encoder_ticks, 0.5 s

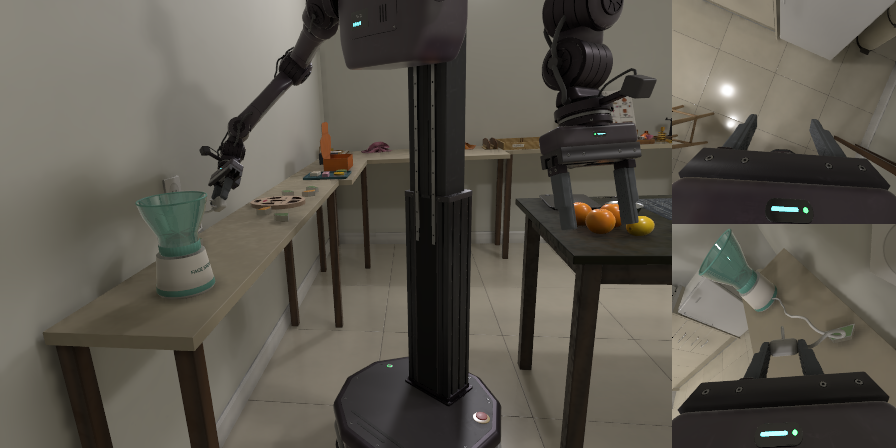R joints -30 61 -5 79 -27 33 61, 383 -408 135, 59 58 -57, 32 -81 -49, 39. L joints -12 111 -47 109 -21 -15 161, 293 576 217, 19 29 -94, 85 -53 1, 76. Torso joints 945. Base. Camera 909 791 383, -60 -75 -26, -77 64 -6
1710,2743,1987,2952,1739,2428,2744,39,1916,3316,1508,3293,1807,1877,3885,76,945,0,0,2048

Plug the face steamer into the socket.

1738,2561,2115,2815,1709,2610,2949,0,1916,3316,1509,3292,1806,1876,3885,76,945,0,0,2048
